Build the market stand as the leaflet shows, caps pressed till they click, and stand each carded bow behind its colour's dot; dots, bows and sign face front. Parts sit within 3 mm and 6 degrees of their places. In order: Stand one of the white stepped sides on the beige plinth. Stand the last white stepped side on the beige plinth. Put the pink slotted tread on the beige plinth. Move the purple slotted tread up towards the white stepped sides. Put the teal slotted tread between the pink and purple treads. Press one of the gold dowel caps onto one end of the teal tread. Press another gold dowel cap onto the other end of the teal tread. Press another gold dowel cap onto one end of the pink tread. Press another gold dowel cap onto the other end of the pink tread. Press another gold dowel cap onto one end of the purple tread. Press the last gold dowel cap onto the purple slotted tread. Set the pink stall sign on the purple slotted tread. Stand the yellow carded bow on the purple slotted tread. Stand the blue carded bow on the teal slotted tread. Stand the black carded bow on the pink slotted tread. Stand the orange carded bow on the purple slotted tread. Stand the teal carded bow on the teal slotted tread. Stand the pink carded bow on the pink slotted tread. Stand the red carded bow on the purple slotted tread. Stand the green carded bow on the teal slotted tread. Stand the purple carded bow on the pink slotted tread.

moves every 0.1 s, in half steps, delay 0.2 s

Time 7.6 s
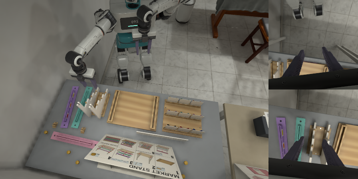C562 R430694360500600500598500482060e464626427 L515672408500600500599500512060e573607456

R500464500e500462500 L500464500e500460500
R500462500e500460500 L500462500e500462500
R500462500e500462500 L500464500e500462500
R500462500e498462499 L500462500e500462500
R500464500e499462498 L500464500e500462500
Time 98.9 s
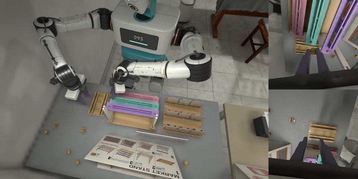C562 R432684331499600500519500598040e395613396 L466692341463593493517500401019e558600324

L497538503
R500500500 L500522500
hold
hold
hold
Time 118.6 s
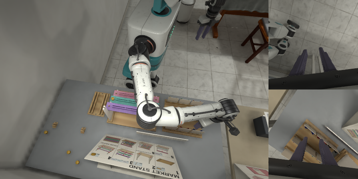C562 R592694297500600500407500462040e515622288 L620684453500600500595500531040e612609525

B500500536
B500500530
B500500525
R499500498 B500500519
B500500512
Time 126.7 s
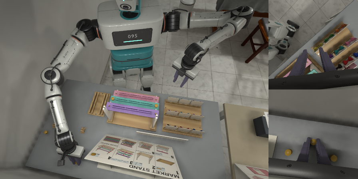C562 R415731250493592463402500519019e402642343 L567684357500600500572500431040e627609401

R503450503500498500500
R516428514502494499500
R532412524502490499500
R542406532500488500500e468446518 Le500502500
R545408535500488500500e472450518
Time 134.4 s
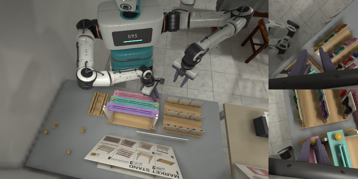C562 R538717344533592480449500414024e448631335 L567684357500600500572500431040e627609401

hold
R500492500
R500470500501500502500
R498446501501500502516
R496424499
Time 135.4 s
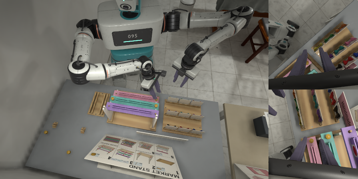C562 R536698344532593479446500416042e445620335 L567684357500600500572500431040e627609401

R435470477500532500500
R426468475500536500500
R423466476500536500500
R422466474498536501500
R422468474501538502500e446470515
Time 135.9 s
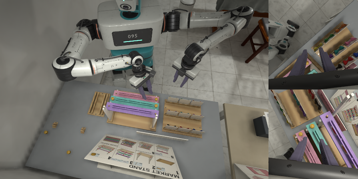C562 R519689338525593472425500434042e433614336 L567684357500600500572500431040e627609401

R423466476501538502500
R421466477501536502500
R422466474501536502500
R423466476501538502500
R421468477501538502500
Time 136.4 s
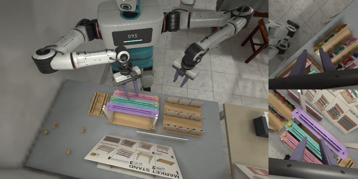C562 R497679332514593465407500464042e416608340 L567684357500600500572500431040e627609401

R421468477500536500500
R423468476498536501500e451486531
R421472479501538502500e457486531
R424478480501536502500
R427486479501534502500
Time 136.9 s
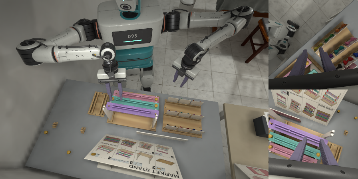C562 R475670325501593462400501500042e401604348 L567684357500600500572500431040e627609401

R436494481501530502500
R452498486498522501500
R471498492498514501500
R486500496
R496500499501502502500
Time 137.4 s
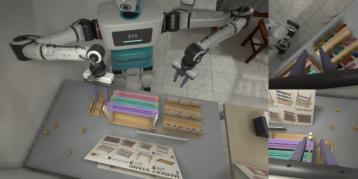C562 R458667321490593463404501527042e390605355 L567684357500600500572500431040e627609401

R500500500
R502500499500500500500
hold
R498500501
R480504495500510500500
R455508488500522500500
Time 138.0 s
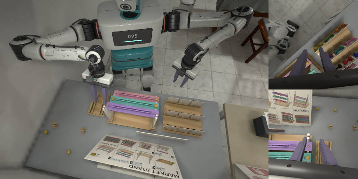C562 R457667320489593464404500529042e390606355 L567684357500600500572500431040e627609401

R435516483500530500500
R426526480500534500500e466516526
R424534480500536500500
R424538480498536501500
R422540481500538500500
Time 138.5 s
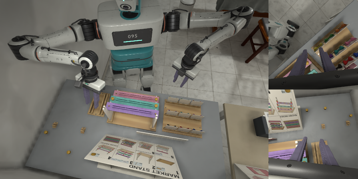C562 R444671317482593467412500548042e384609360 L567684357500600500572500431040e627609401

R422542481500538500500
R422542481500536500500
R422542481500536500500
R424544480499536502500e485516515
R424544480499536502500e489514512
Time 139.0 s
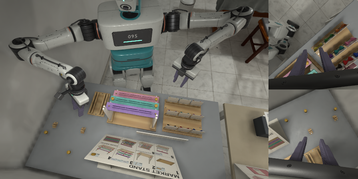C562 R422682312472593476435500576042e376617366 L567684357500600500572500431040e627609401

R424542482500536500500e492516509
R424542482500536500500e492514509
R424542482498538501500
R426542482498538501500
R426542482500536500500
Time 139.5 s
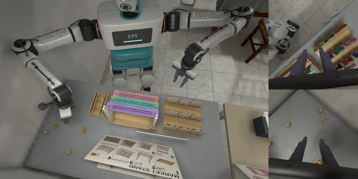C562 R400694306465593488466500594042e373622369 L567684357500600500572500431040e627609401

R426542482500536500500
R426542482498536501500
R426542482498536501500
R426542482499536502500
R428542481499534502500e523512471
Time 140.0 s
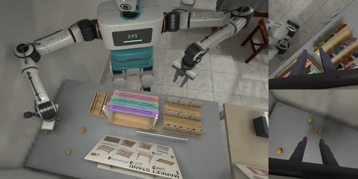C562 R379706301463593501502500600042e374626367 L567684357500600500572500431040e627609401

R430542480500534500500
R434538481498532501500
R448530486498526501500
R464520490498518501500
R480510495498510501500
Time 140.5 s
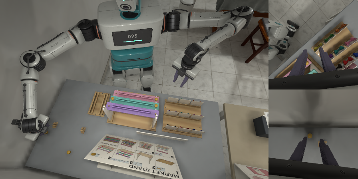C562 R359718296465593513535500594042e381632358 L567684357500600500572500431040e627609401

R493504498
hold
hold
R501522502
R502542501
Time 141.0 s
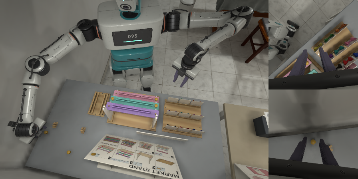C562 R354721295466593516543500590042e384635355 L567684357500600500572500431040e627609401

R502548499
R502540499
R502522499
R500506500
R500500500500500500500
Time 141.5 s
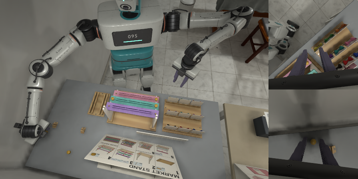C562 R354731295466593516543500590042e387640354 L567684357500600500572500431040e627609401

R500500500500500500460
R500500500500500500460
R500500500500500500460
R500500500500500500466
hold
hold
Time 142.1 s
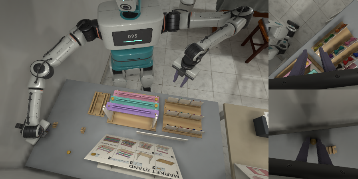C562 R354731295466593516543500590019e387640353 L567684357500600500572500431040e627609401

R500496500
R500478500
R502458501
R510458507
R522466512e482470511
R542472523
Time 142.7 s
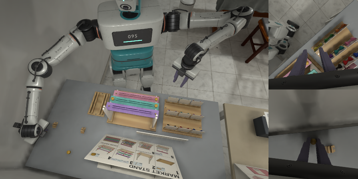C562 R355727295466593516543501590019e385638355 L567684357500600500572500431040e627609401

R562474536
R577476545
R586474548
R589474551
R591476551
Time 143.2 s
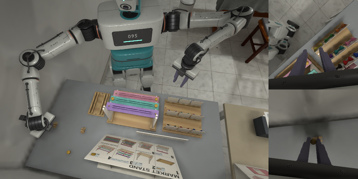C562 R368718303466593515543501590019e378630362 L567684357500600500572500431040e627609401

R591476551e497486505
R591474551e503484497
R589476551e505488495
R591476551e511492487
R593476550e519488478
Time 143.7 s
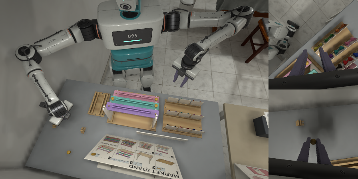C562 R394711317466593515543502590019e375627365 L567684357500600500572500431040e627609401

R591476551e523492473
R591474551e527494470
R591476551e537492462
R591476551e544488458
R591476551e550488457
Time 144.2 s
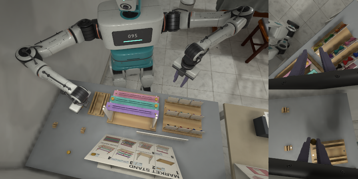C562 R419704331466593515543501590019e380624359 L567684357500600500572500431040e627609401

R591480551e556490455
R589484550e562492455
R575488543e556494463
R559494533e553494473
R549500528
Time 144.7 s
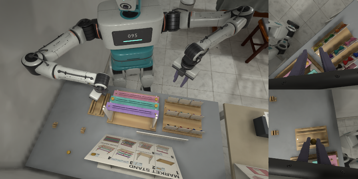C562 R444698345465593515543501590019e395621347 L567684357500600500572500431040e627609401

R544502525
R549508526
R554518528
R546524524
R532528518
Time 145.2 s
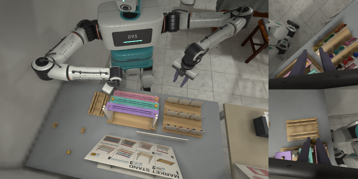C562 R459698353466593516543501590019e408621340 L567684357500600500572500431040e627609401

R520538513
R515546508
R509546504
R504538501
R500522500
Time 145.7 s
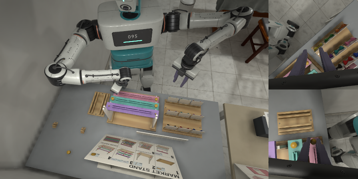C562 R467707358466593516543500590019e418627336 L567684357500600500572500431040e627609401

hold
hold
hold
R500500500
R500504500
R500506500
